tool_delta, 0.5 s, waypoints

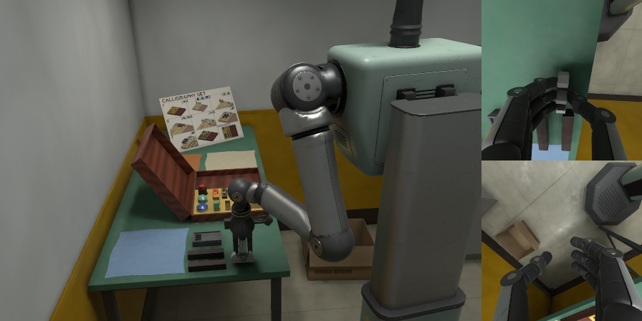R 506 701 1381, 0 100 0, -46 0 -89, 30, tips 0 -25 145, 23 23 147, 0 23 146, -23 23 146. L -24 816 1047, 0 100 5, 2 5 -100, 11, tips 0 15 145, 23 -14 146, 0 -14 147, -23 -14 146. Base. Camera 858, -2 42 91, 100 4 0

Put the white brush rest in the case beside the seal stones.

R500500500500500500499t500500500i500500499m500500500r500499499 L500479457500501512489t500487495i500507497m500508497r500507497 B500500500
